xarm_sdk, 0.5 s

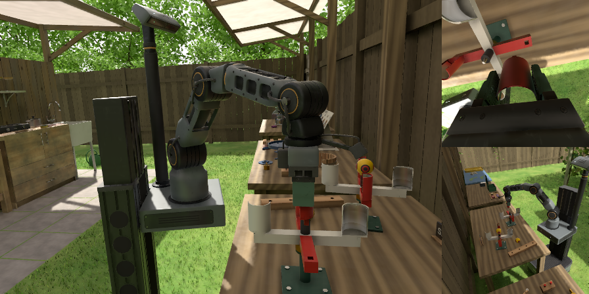R 316 -486 251, 1 0 -100, -31 -95 0, 53. Base. Camera 124 -1038 468, 6 98 -19, 100 -7 -5
arm.set_servo_cartesian([315.9, -485.6, 251.4, -179.8, -0.3, -18.1])
arm.set_gripper_position(481)
base.move(0.0, 0.0, 0.0)

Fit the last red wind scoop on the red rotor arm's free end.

arm.set_servo_cartesian([313.0, -520.4, 207.5, -180.1, -0.2, -14.6])
arm.set_gripper_position(421)
